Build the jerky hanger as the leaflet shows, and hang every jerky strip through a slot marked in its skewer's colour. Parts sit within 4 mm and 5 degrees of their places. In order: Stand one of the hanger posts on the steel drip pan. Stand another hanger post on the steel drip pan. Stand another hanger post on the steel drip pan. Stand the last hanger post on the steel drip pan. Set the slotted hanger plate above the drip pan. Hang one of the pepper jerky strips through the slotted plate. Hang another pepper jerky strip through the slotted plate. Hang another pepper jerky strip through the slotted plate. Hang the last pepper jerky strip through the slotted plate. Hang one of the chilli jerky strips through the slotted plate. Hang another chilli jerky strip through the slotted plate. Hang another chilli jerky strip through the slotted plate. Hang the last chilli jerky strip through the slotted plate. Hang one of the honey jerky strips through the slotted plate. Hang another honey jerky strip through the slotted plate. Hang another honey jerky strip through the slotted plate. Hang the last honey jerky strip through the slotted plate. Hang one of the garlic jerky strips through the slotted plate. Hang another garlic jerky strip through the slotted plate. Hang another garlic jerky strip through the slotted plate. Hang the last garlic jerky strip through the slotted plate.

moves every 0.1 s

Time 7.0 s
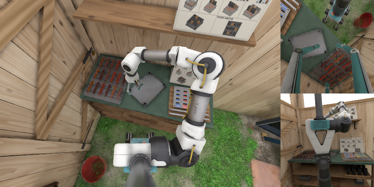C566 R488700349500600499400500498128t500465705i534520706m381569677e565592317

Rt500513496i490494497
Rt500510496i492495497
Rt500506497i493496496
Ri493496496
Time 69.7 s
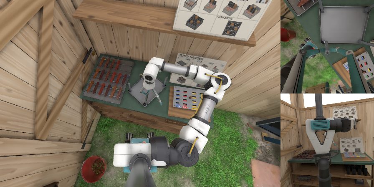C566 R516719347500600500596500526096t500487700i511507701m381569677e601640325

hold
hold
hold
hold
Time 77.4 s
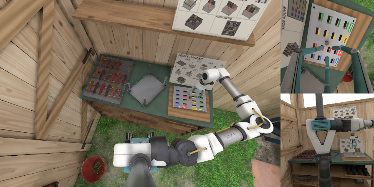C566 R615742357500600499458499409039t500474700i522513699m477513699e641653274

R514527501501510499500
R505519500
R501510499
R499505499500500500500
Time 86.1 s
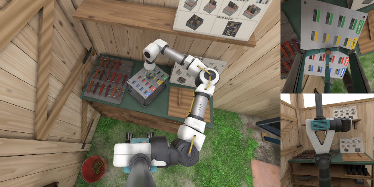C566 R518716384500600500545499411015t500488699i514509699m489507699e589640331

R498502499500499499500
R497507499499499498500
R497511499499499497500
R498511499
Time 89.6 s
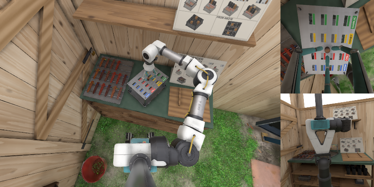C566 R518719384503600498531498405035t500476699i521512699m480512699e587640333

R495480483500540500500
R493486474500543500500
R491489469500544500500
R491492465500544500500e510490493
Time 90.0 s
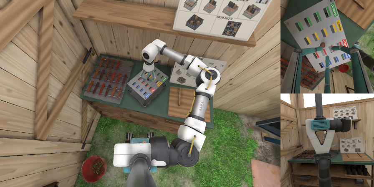C566 R516713377501600498480498402035t500476699i521512699m480512699e590637331

R491494465500544500500e511489492
R491494464500544500500
R490494464499545501500
R490493464499545501500
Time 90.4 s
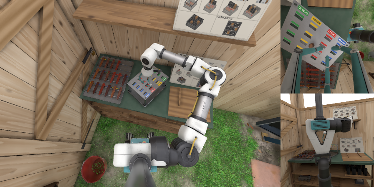C566 R513711366500600498434498425035t500476699i521512699m480512699e593633329

R491494464499545501500
R491494464499544500500
R491494466500543500500
R491494469500539500500
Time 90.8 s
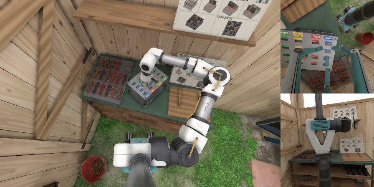C566 R510709354498600498406498467035t500476699i521512699m480512699e595629327

R492495473500534500500e505488494
R494496478499527500500
R495497483499520500500
R497498489499512500500
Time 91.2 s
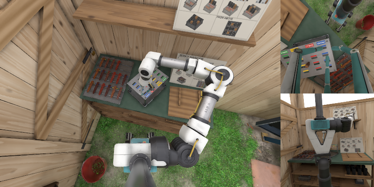C566 R509708347498600499400498498035t500476699i521512699m480512699e595626326

hold
hold
hold
hold
Rt500498500i489494496m497501500
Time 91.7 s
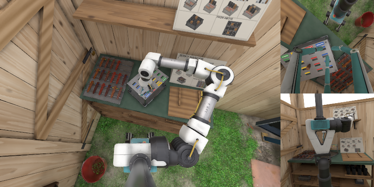C566 R508708345498600498400498506035t500476699i521512699m480512699e595625325

hold
Ri489494496
Ri489494495
Ri490494495
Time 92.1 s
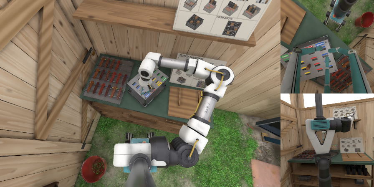C566 R508708346498600498400498506027t500474699i506504694m477513699e595625325

Ri490494495
Ri490494494
Ri490494494
Ri490494494
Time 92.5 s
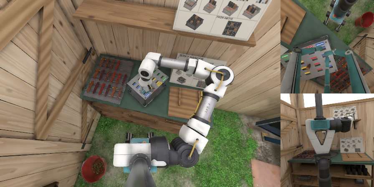C566 R508708346498600498400498506028t500474699i493496686m477513699e595625325

Ri491494493
Ri491495493
Ri491495493
Ri491495492
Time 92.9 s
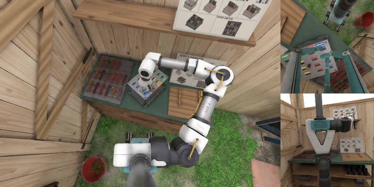C566 R508708346498600498400498506037t500474699i481489677m477513699e595625325

Ri492495492
R498498499i492495492
Ri492496492e503503498
Ri492496491e503506497
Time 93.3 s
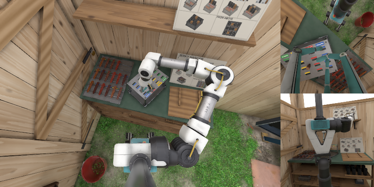C566 R508708346498600498400498506046t500474699i470482666m477513699e595625325

R499498499i494497492e503510497
Ri496498494e504513497
R499498499i498499495e504514497
Ri499499495e503515497
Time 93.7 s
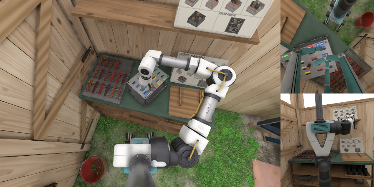C566 R508702345498600498400498505051t500474699i463479657m477513699e595623324

Ri499499495e503513497
R499499499i499499495e503511498
R499500499i499499495e503508498
Ri499499495
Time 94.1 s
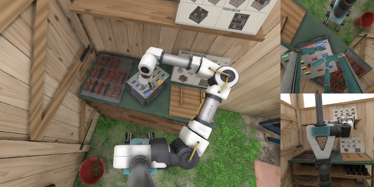C566 R508696343498600498400498506052t500474699i462478650m477513699e596620321

Ri499500495
Ri500500496
Ri500500496
Ri500500495
hold
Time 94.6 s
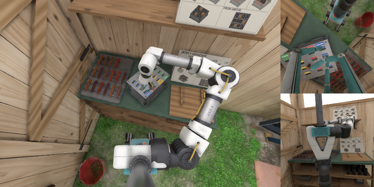C566 R508695343498600498400498506052t500474699i461478641m477513699e595620321

Ri500500495
Ri500500495 B493502500
Ri500500495 B482505500
Ri500500495 B474507500
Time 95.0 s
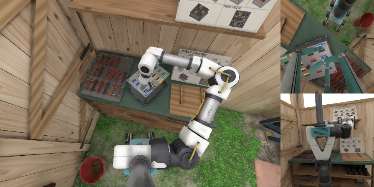C566 R508696342497600498400497506052t500474699i461478635m477513699e595620321

Ri500500495 B478506500
Ri500500495 B489505502
Ri500500495 B502508510
Ri500500495 B510516523
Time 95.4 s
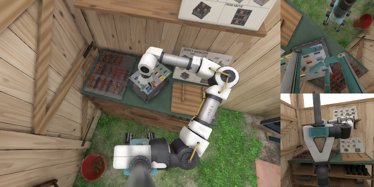C566 R507695343497600498400497506052t500474699i461478628m477513699e595620321

Ri500500495 B516527537
Ri501500496 B521538550
Ri501500496 B526547561
B528553569
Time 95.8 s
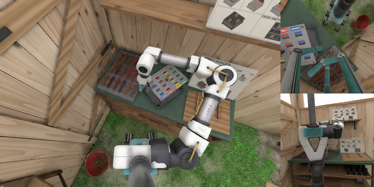C566 R504695343497600498400497505052t500474699i462478622m477513699e594619318

Ri500500499 B529556574
B530557576
B530555575
B528552571
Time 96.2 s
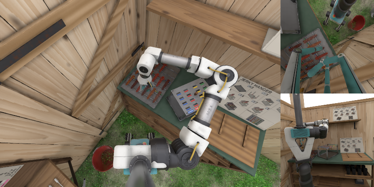C566 R507695342498600498400498505052t500474699i462478622m477513699e599619317

B525547564
R503498497 B521539553
B516530541
B511520527
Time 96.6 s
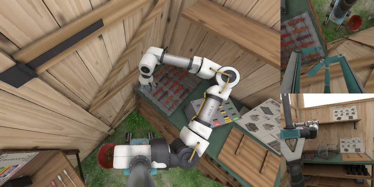C566 R510695342498600498400498505052t500474699i462478622m477513699e601620318

B505509513
hold
hold
hold
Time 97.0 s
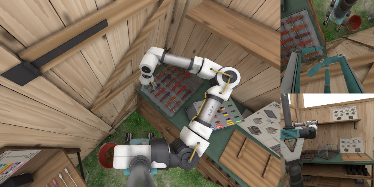C566 R510695343498600498400498506052t500474699i462478622m477513699e598620321

hold
hold
hold
hold
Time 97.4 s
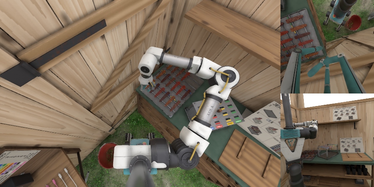C566 R508695343498600498400498505052t500474699i462478622m477513699e595620321

hold
hold
hold
R501500501
R503502503501500499500
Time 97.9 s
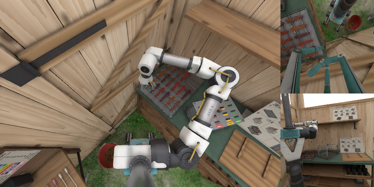C566 R508695343498600498400498505052t500474699i462478622m477513699e596620321

R509506510502501498500
R515510516503502498500
R522515524503503497500
R529520531504503496500
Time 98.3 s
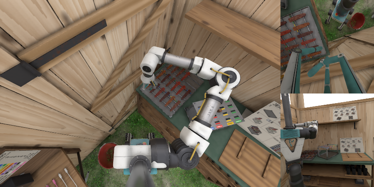C566 R513698348500600501400500507052t500474699i462478622m477513699e598621320

R534523537505503495500
R537526541506504495500
R539526542507504495500
R539527543507504494500
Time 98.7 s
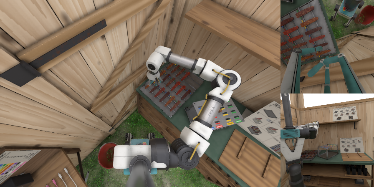C566 R526707362505600506401504512052t500474699i462478622m477513699e602626320

R540527543507504494500
R539527543507504494500e507511499
R539527543507504494500e505510500
R539527543507504494500
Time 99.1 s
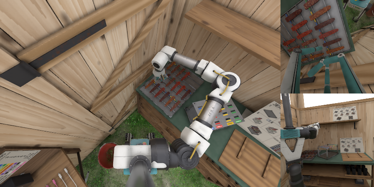C566 R539716377512598513402510517052t500474699i462478622m477513699e604630319

R539527543507504494500
R540527544507504494500
R539527543507504495500
R539528542507504495500
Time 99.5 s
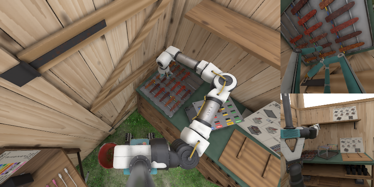C566 R553726393519596519404514522052t500474699i462478622m477513699e604634321

R536531539507504495500
R533533536507504495500
R528536530506503495500
R523536525505503496500
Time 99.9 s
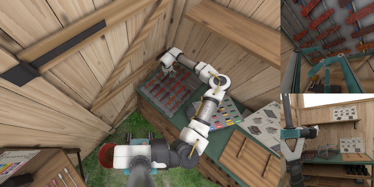C566 R565737406525594524406518528052t500474699i462478622m477513699e602641323

R516534517504502497500
R511529511e494514506
R506520506502501499500e495510504
R503511503
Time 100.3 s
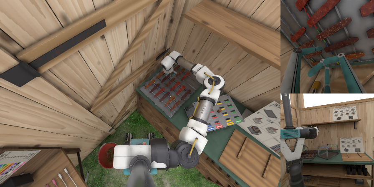C566 R571748411528592527407519530052t500474699i462478622m477513699e599646325

R500504501501500499500
hold
R499500499
hold
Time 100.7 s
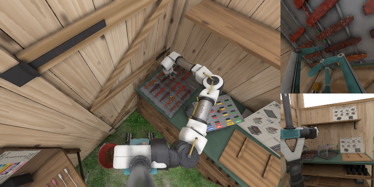C566 R571749412528592527407520530052t500474699i462478622m477513699e599646326

hold
hold
R497505500
R496511501500499500500
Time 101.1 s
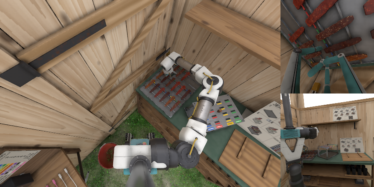C566 R571750412528592527407520530052t500474699i462478622m477513699e599647326

R496516502
R497515501
R498510500
hold
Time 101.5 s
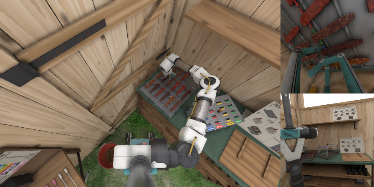C566 R570755413528592527407520529052t500474699i462478622m477513699e597650327

R499501499
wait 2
Rt500501501m501499501
hold
Rt500501500
Rt500503500m502499500
Rm502499500
Rt500502500m502499500
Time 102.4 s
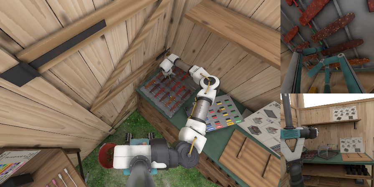C566 R570756413528592528406520529048t500477700i462478622m479512700e597650327

Rt500503500m502499500
Rm502499500
Rt500503500m503499500
Rt500504499
Rt500504499m503497499
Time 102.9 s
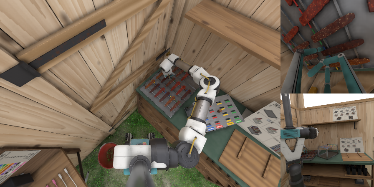C566 R570756413528592528406520529045t500480700i462478622m481512700e597650327

Rt500504499
Rm502496499
hold
R499497498t500504499
R498495498
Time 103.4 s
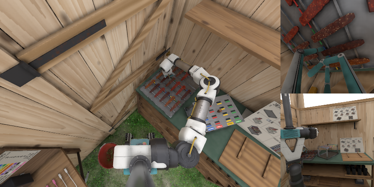C566 R570756413528592528406520529045t500480700i462478622m481512700e597650327

R497488497
R495478495
R492467492501499500500
R488456488501498500500
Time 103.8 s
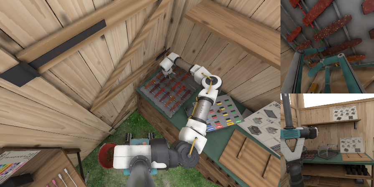C566 R569750411528592528406520529044t500481700i462478622m481512700e598647326

R485448484501497500500
R483442480501495500500
R484441475501494499500e514467484
R487442469501492499500
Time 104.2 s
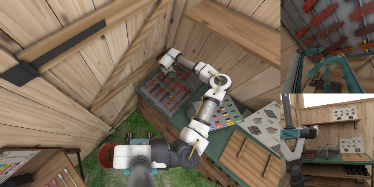C566 R564732406526591531405519525044t500482700i462478622m480512700e603637322

R493445463501490499500
R501450458502488499500
R511454455502487499500
R519457452502486499500
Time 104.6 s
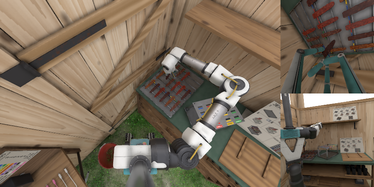C566 R564715394523590537403520513043t500482699i462478622m481511700e613628311

R525460450502486499500e549496443
R529463449503485499500e549502437
R531464448503485499500
R531465448503485499500
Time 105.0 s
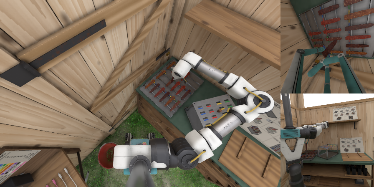C566 R573702378517588544402520496043t500482699i462478622m481511700e630628291

R531465449502485499500
R531466449502485498500
R531466450502485498500
R531466449503485498500
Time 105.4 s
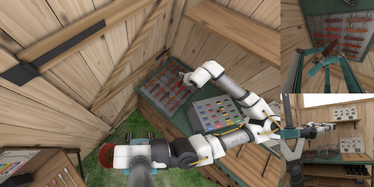C566 R583691362509587549405522480044t500482699i462478622m480512700e642639268

R532467448503485499500
R532469447503485499500
R533473447502484498500e504561442
R534478446502484498500
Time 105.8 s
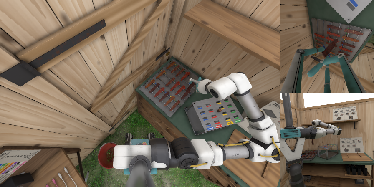C566 R593680345501584553410524464044t500482700i462478622m480512700e646656247

R535484446503483498500
R535491445503484499500
R533499448503485499500e482554449
R529506454502486499500e481542448
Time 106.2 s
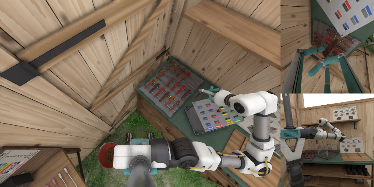C566 R605676328491582556419527448044t500482700i462478622m480512700e642677231

R523512463501489498500e481529449
R517516473501492498500e482518454
R510515483e485510464
R504512492
